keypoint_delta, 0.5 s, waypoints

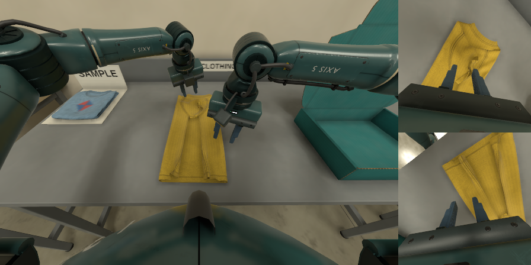R 71 282 268, -9 99 6, -95 -10 29, 36. L -37 276 508, 7 93 37, 94 -19 29, 36. Base. Head 0 45. Camera 380, 0 71 71, 100 0 0

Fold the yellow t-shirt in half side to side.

R549497586456501510488481555 L430506519506480529542506487 B500500500
